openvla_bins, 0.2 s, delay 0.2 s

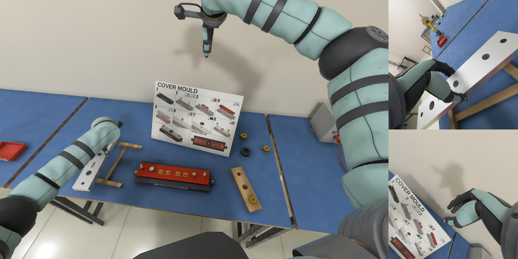R 40 -250 516, -1 64 76, 12 -76 64, 18, tips 12 24 105, 20 55 106, 5 55 106. L -392 104 672, -4 66 75, 100 8 -1, 52, tips 12 -7 105, 20 -72 106, 6 -72 105. Base. Head -16 45. Camera 648, 2 -67 -74

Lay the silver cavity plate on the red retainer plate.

128 128 128 128 128 128 59 128 128 128 128 128 128 128 128 128 139 122 117 127 137 138 120 128 128 128 128 128 128 128 128 128 128 128 128 128 128
